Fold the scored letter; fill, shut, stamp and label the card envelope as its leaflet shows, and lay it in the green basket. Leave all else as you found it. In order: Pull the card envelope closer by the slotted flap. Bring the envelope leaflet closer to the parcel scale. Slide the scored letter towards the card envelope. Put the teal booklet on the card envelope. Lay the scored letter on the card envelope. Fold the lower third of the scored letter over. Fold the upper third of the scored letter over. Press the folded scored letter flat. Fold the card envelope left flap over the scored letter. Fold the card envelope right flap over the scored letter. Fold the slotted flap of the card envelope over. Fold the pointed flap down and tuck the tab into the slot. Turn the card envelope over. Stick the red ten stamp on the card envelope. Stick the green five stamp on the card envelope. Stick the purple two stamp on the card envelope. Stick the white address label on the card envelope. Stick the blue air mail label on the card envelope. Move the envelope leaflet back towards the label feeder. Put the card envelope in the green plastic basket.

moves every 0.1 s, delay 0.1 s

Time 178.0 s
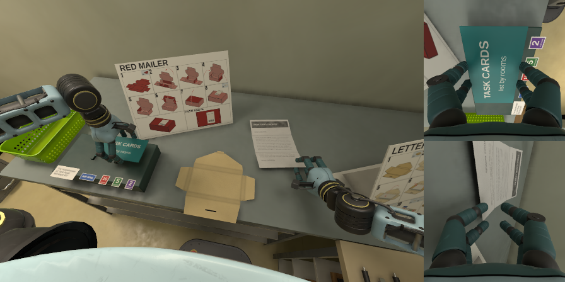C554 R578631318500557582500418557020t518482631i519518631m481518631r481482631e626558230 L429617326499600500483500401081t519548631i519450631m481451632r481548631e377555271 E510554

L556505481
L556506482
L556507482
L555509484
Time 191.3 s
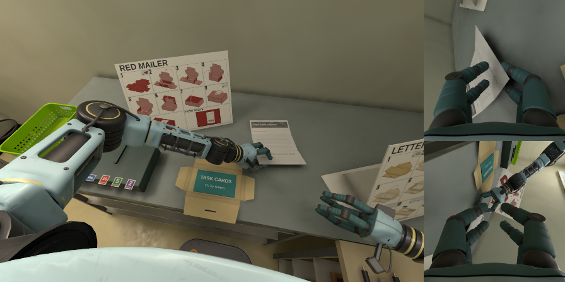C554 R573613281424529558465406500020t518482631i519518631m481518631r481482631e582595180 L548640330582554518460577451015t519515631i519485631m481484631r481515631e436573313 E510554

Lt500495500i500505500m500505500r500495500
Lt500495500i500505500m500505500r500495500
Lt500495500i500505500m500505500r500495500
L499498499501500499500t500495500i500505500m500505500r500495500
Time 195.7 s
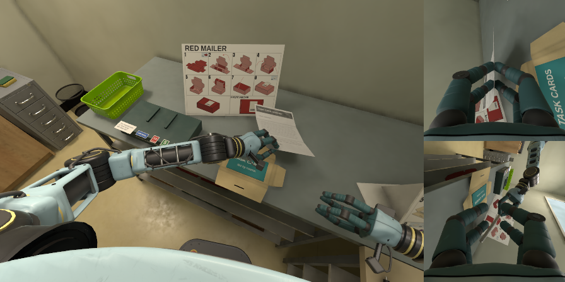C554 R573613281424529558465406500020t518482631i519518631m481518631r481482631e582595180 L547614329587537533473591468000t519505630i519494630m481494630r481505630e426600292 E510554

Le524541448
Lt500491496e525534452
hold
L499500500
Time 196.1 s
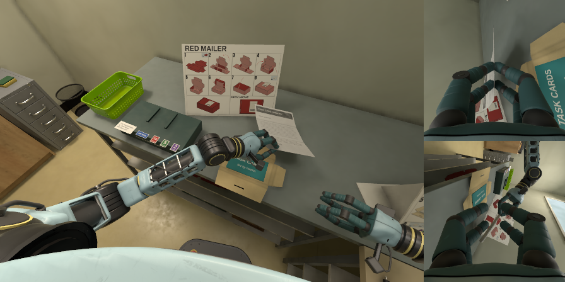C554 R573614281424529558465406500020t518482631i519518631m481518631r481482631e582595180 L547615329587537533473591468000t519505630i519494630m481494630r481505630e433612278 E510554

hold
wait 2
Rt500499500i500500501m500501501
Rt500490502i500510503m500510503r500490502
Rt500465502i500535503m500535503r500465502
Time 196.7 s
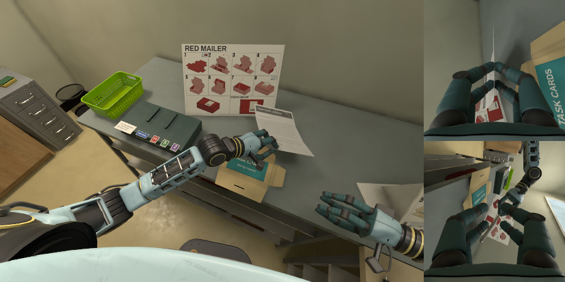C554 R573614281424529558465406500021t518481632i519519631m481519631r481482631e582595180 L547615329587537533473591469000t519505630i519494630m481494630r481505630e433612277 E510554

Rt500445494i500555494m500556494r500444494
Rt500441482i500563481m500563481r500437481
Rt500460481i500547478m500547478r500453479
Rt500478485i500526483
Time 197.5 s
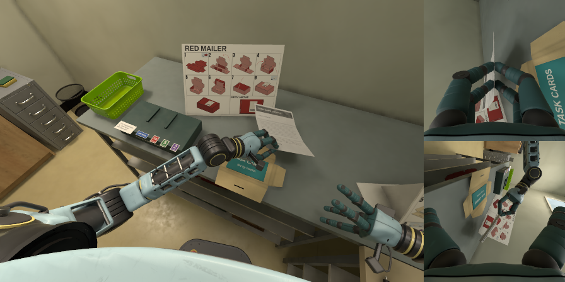C554 R573614281424529558465406500112t518407614i519594613m481594613r481406613e582595180 L547615329587537533473591469000t519506630i519494630m481494630r481505630e433612276 E510554

R488509522502496500500t500513508i500487508 L464505486500511499500i500517491
R484513531502494499500t500511507i500488508m500489507r500510506 L450508482500516499500e437477508
R483514535502493499500t500510506i500488507m500489507r500511506 L444509480500517499500e433469507
R485514536502493499500t500513508i500489507m500489507r500511507 L443509479500518498500e437464503
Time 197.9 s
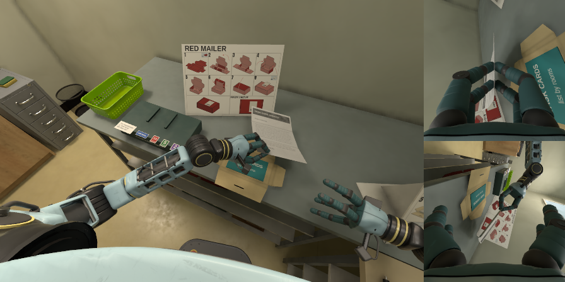C554 R569617289421527554465406496112t518422624i519580623m481581622r481419622e587600189 L535617325591536522470591472000t519506630i519494630m481494630r481505630e415606278 E510554

R487513537503493499500t500513506i500487507m500487508r500513508 L444509479500518498500
R490511538503494499500t500512504i500489505m500487505r500511506 L445510480500517498500
R494508539503494499500t500510501i500489503m500488503r500512503 L448511481500516498500
R497506541503494499500t500513500i500489501m500489501r500512501 L459515484500513497500
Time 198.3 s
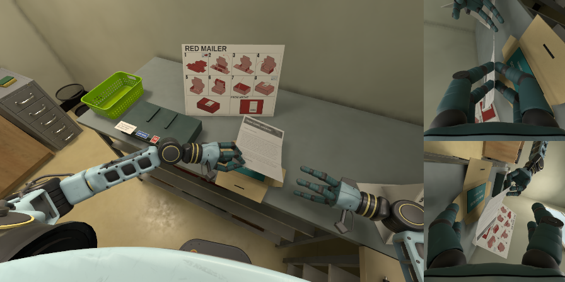C554 R565622302416526548466407490112t518437631i519566630m481566630r481433630e593605204 L516621317594535504467592479000t519506630i519494630m481494630r481505630e398596275 E510554

R500504541503493499500t500512500i500487500m500487500r500513500 L472521489499509497500
R503503542502493499500t500505500i500488500m500488500r500512500 L485525494498506498500
R505501540502494499500t500504500i500495500m500495500r500505500 L494526497498503501500
R504500529502496499500t500503500i500495500m500495500r500505500 L499525498498503506500
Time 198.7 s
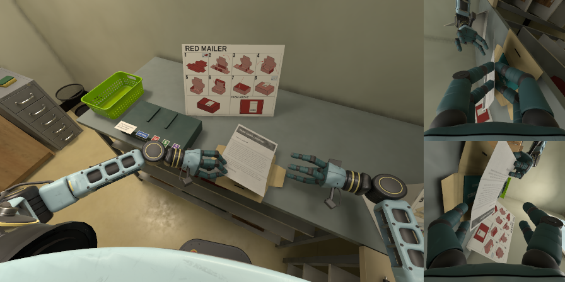C554 R565623317412525541467407484087t518449631i519552631m481551631r481448631e596607222 L507628313594532493467592481000t519506630i519494630m481494630r481505630e396597271 E510554

Rt500506501i500493501m500493501r500507501 L502524499498503511500
Rt500501500i500497500m500497500r500503500 L503520498498504516500
L503516499498504518500
L502510500499503515500
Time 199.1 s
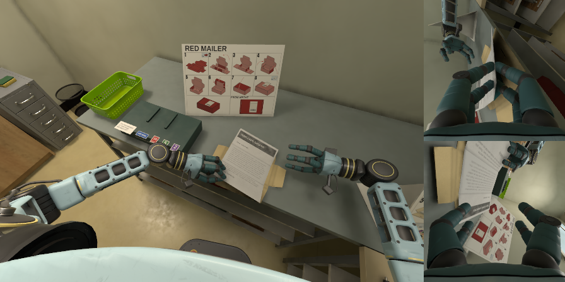C554 R565623322411525539466408482078t518453631i519547631m481547631r481452631e596607226 L508637313589544488454587480000t519506630i519494630m481494630r481505630e399596276 E510554

Rm500501500
Lt500490495m500516492r500484491
hold
hold
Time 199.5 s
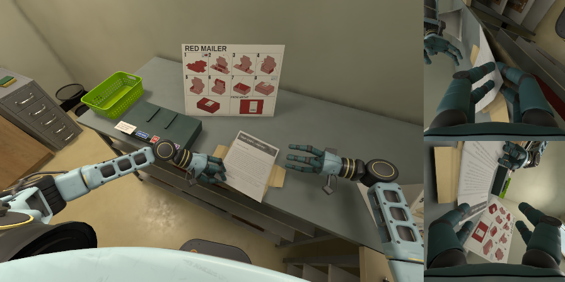C554 R565623322411525539466408482080t518452631i519548631m481548631r481452631e596607226 L508639313584553486445582481000t519506630i519495630m481494630r481506630e400596278 E510554

R487503505 L503500498500496500500
R475508511 L506500497500493500500
R465510516 L505500497
R463511516
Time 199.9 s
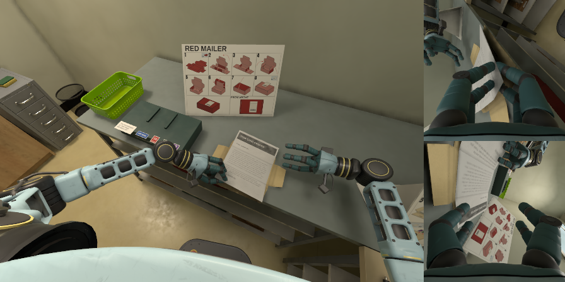C554 R560625325411525539466408482080t518452631i519548631m481548631r481452631e593609229 L509639313584553490446582478000t519506630i519495630m481494630r481506630e399596277 E510554

R465511516
R469513514
R478513509
R487513504
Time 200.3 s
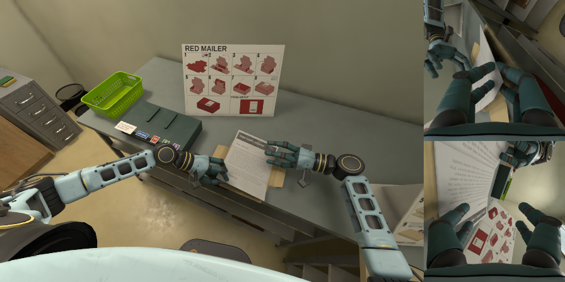C554 R549630330411524539467408482080t518452631i519548631m481548631r481452631e588612233 L510639313585553491447582477000t519506630i519495630m481494630r481506630e399596277 E510554

R495511501
R499508499
hold
R501503499
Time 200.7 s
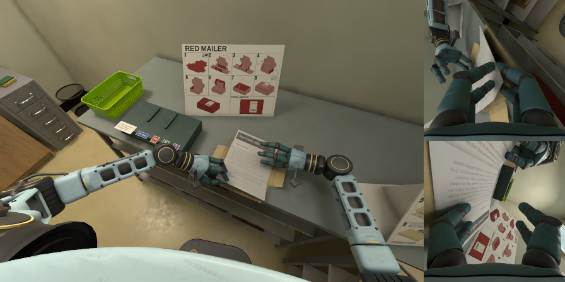C554 R547633331411524539466408482076t518455631i519548631m481548631r481452631e587612234 L510639313585553491447582477000t519506630i519495630m481494630r481506630e399596277 E510554

Rt501495500
Rt501494500
Rt501493500
Rt500492499 Li500516491m500514493r500483490
Rt500491499
Rt500490499 L501499499
Rt500490499
Rt501489499
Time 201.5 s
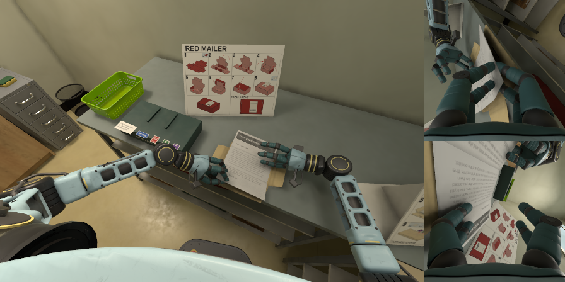C554 R547633331411525539466408482076t518456632i519548631m481548631r481452631e587612234 L510639313585553491447582477000t519506630i519495630m481495630r481506630e400596277 E510554

Rt501488498
hold
Rt500487498
hold
Rt500487498 Lt500495498i500508496m500507497r500491496
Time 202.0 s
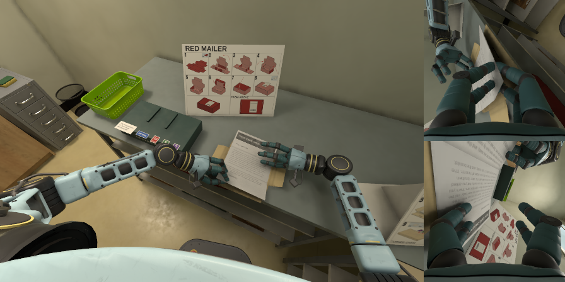C554 R547633331411525539466408482077t519455631i519548631m481548631r481452631e587612234 L510639313585553491447582477000t519506630i519495630m481495630r481507630e400596278 E510554

Rt500486498 L500499500t500500499i500501500m500499500r500499500
L500498500t500502500i500498500m500498500r500502500
L500497500t500504500i500496500m500496500r500503499
Rt501486497 L500497499t500511501i500489500m500489501r500509499
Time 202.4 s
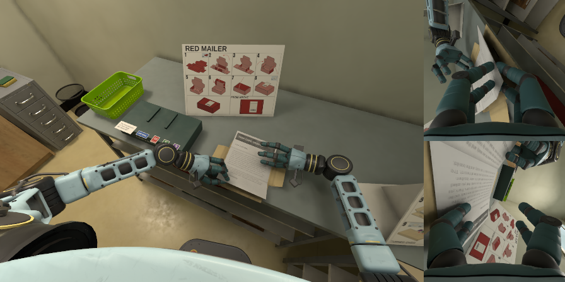C554 R547633331411525539466408482078t518453631i519548631m481548631r481452631e587612234 L510638313584553491447582477001t519509630i519491630m481493630r481512632e400596278 E510554

L500496499t500511501i500487500m500488501r500509499
L501490500i500487500r500508499
Rt500487498 L502481502500500499500i500494500r500506499
L504476504504500499500i500499500m500497500
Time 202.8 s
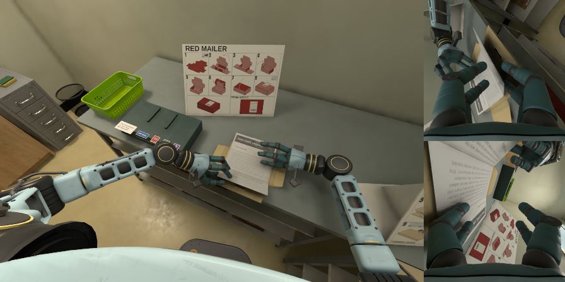C554 R547633331411525539466408482080t519452631i519548631m481548631r481452631e587612234 L510635313585553491447582478026t519520631i519478631m481482631r481523631e399595278 E510554

L506476506512499499500
Rt500488498 L510479510517499500500r500499500
R501503499 L513480516518499500500r500498500
L513484516514499500500r500497500
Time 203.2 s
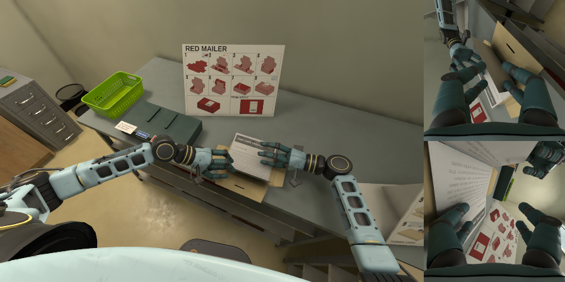C554 R547633332411525539466408482080t519451631i519548631m481548631r481452631e587612234 L513627317585553501447584491025t519520631i519479630m481480631r481524630e399594280 E510554

L508491510509499500500r500497500
Rt500489498 L503496504i500501501r500497501
L500499500501500500500
L500500500
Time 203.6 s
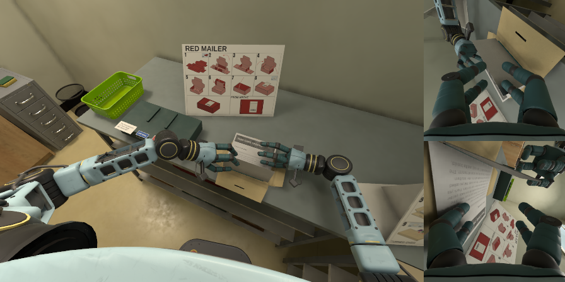C554 R547633331411525539466408482080t519451631i519548631m481548631r481452631e587612234 L515625320585553505447585497024t519520631i519480631m481480631r481521631e401594282 E510554

hold
hold
hold
L505494503500500493500t500512500i500488500m500488500r500512500
L510489508501500487500t500524500i500476500m500476500r500524500
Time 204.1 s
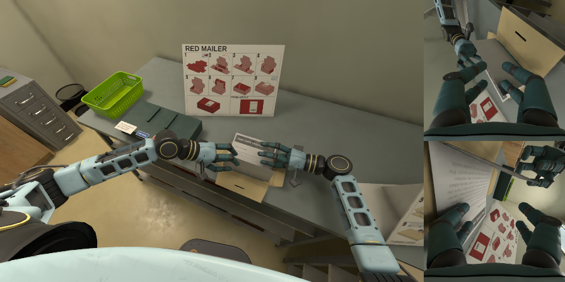C554 R547633331411525539466408482080t519451631i519548631m481548631r481452631e587612234 L515625320585552505448585497025t519520631i519480631m481480631r481520631e401594282 E510554

L514493515501500485500t500525500i500474500m500474500r500526500e510508501
L515502520502500488500i500482499
L512516517504500494500
R501502499t500490498 L509525511505499498500
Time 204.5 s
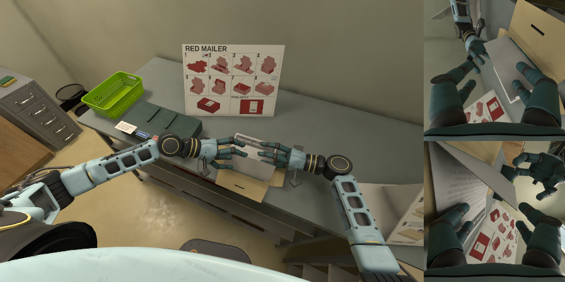C554 R547633331411525539466408482080t519451631i519548631m481548631r481452631e587612234 L520623325592539505461592498076t519547631i519454631m481454631r481546632e405598282 E510554

R500499498 L505521504505499500500
R499495498
R499492500 L500504499501500500500
R501491501500500500500
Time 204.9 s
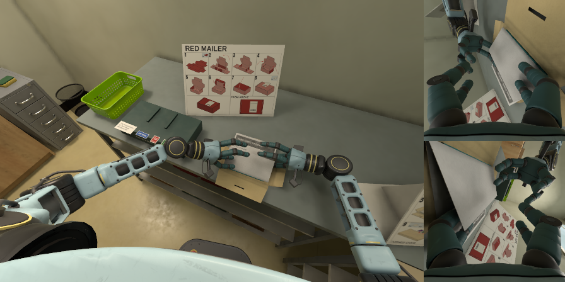C554 R546632331411525539466408482084t518447630i519548631m481548631r481452631e587612233 L521630327592537508462593502079t519548631i519452631m481452631r481547632e407600280 E510554

R513492502497500501500t500497499 L499504498502500500500
R525494502494501502500t500504501 L499507497504500500500
R531496503489504503500t500508502 L499510497502500500500
R530498504485507504500t500508502 L499511497498500500500
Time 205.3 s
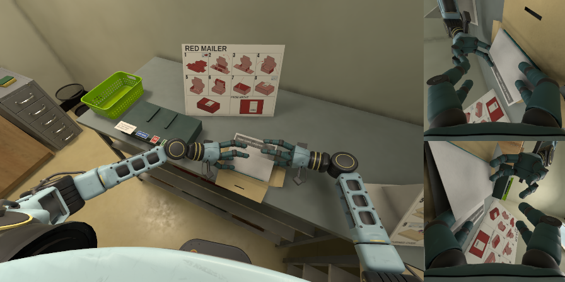C554 R552630332411525539467406487087t518445630i519548631m481548631r481452631e590610235 L521631326592537509462593505079t519548631i519452631m481452631r481547632e407601279 E510554

R528498505483510504500e514492501 L499510498496500500500r500501499
R526499505482511504500t500503500 L499507499496500500500
R522501508482510505500 L499504500497500500500
R518503511481508506500 Lt500503500
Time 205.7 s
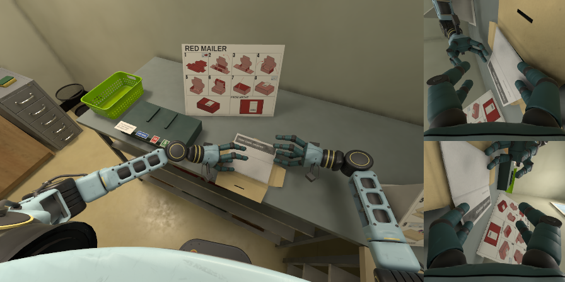C554 R562629334415529543472405510080t518452631i519548631m481548631r481452631e595608235 L521634326593537507463593501077t518545631i519452631m481452631r481546631e408602279 E510554

R512505515481507506500 Lt500504500r500503500
R509507518480506507500 L500501499t500505499
R506508519480505507500 Lt500506499r500504500
R503507520481505507500 Lt500507499r500505500
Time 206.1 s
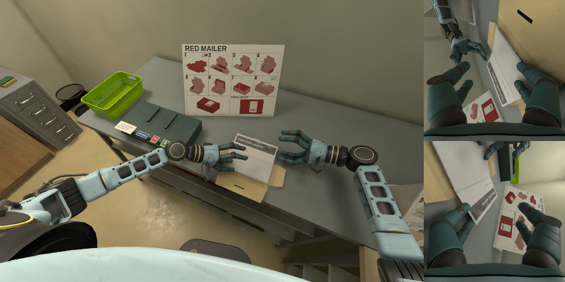C554 R566631340416533543482408534079t518452631i519548631m481548631r481452631e595605243 L521634326592537507462593500077t518545631i519452631m481452631r481546631e408602279 E510554

R495505519485504505500
R486504517490503503500 Lt500507499r500505500
R480502514 Lt500508499
R477499510 L499502499
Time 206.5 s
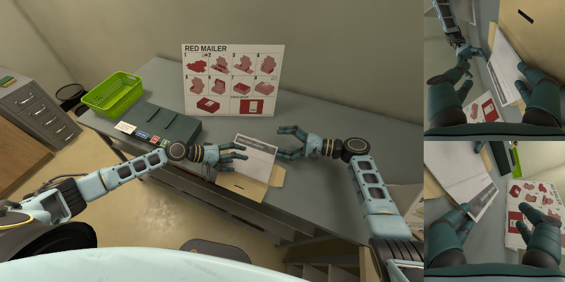C554 R564633346415534540489414550079t518452631i519548631m481548631r481452631e593604250 L521634326592537507462593500078t518546631i519452631m481452631r481547631e408602279 E510554

R480488502500498500500 Lt501508499r500505499
R484478494502496499500 Lt501509499r500506499
R486471486503494498500
R486471482504493498500
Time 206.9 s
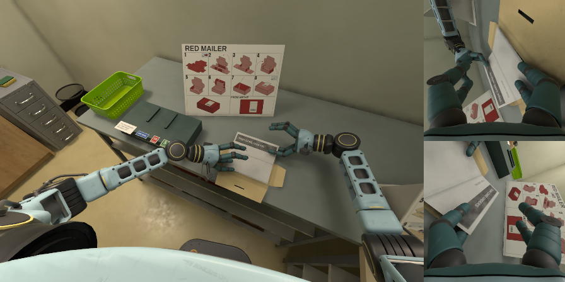C554 R557629347414535538487414550079t518452631i519548631m481548631r481452631e593605249 L521634326593537507463593500078t519546631i519452631m481452631r481547631e408602279 E510554

R484475478504493498500 Lt500509499
R482479475504493498500 Lt500510499
R481485472503493499500 Lr500506499
R481491470502493500500e507501481
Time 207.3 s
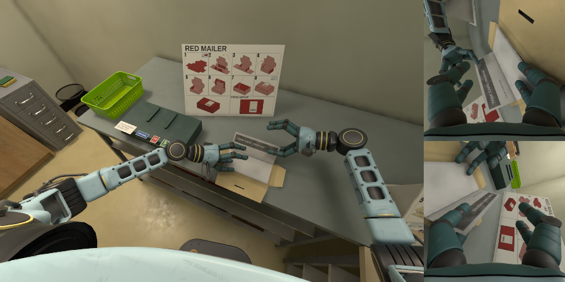C554 R552621339413536533481413545079t518452631i519548631m481548631r481452631e595605244 L521634326593537507463593500078t519547631i519452631m481452631r481547631e408602279 E510554

R482497469501494500500e506502478 Lt500510499r500506500
R484503468
R486508470 Lt500510499
R488512474501499500500
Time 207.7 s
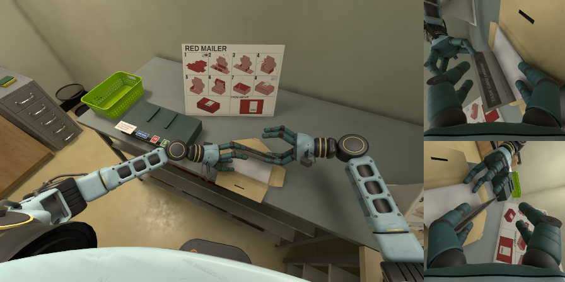C554 R546620328411536529478412542079t518452631i519548631m481548631r481452631e597606235 L521634326593537507463593500079t519547631i519452631m481452631r481548631e408602279 E510554

R492516483502499500500 Lt500511498r500506499
R496517491503499499500
R498512497 L500500499
R499506499502500499500 L501497499
